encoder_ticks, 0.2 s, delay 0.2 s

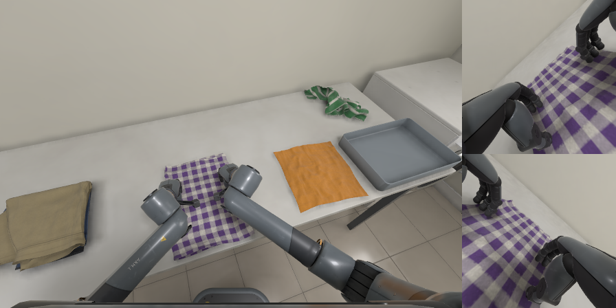R joints 13 16 -51 95 -1 -59 37, 506 14 829, 1 0 -100, 92 39 1, 52, tips 17 13 123, 27 81 125, 6 81 125, -16 81 121. L joints -11 27 -35 113 -17 -66 57, 448 192 831, 1 2 -100, -98 -22 -1, 51, tips 17 -13 123, 27 -81 124, 6 -81 125, -16 -81 121. Torso joints 755. Base. Head 0 52. Camera 126 0 1504, 62 0 -78, 0 -100 0
2196,2231,1472,3130,2033,1377,2465,52,17,13,123,27,81,125,6,81,125,-16,81,121,1919,2355,1647,3334,1858,1300,2699,51,17,-13,123,27,-81,124,6,-81,125,-16,-81,121,755,0,0,2048,2048,2636

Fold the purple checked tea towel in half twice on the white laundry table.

2192,2230,1470,3121,2027,1388,2468,52,17,13,123,26,80,125,6,81,125,-15,80,121,1918,2353,1646,3321,1854,1311,2704,52,17,-13,123,26,-80,124,6,-80,125,-15,-80,121,755,0,0,2048,2046,2636
